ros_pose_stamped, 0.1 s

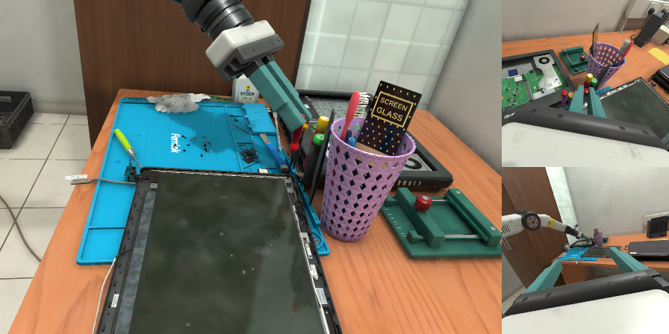R 562 -24 256, 30 95 -7, 95 -30 1, 110. L 803 685 115, 78 11 -61, 14 -99 0, 11. Camera 1041 243 343, -48 69 -54, 77 62 12
right_pose: {position: {x: 0.5621, y: -0.0238, z: 0.2561}, orientation: {x: -0.590, y: -0.433, z: -0.551, w: 0.400}}
right_gripper: {position: 0.1100}
left_pose: {position: {x: 0.8034, y: 0.6850, z: 0.1151}, orientation: {x: -0.896, y: -0.062, z: -0.439, w: 0.030}}
left_gripper: {position: 0.0109}

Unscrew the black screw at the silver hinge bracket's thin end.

right_pose: {position: {x: 0.5620, y: -0.0237, z: 0.2561}, orientation: {x: -0.590, y: -0.433, z: -0.552, w: 0.400}}
left_pose: {position: {x: 0.8034, y: 0.6859, z: 0.1106}, orientation: {x: -0.895, y: -0.080, z: -0.437, w: 0.038}}
left_gripper: {position: 0.0000}
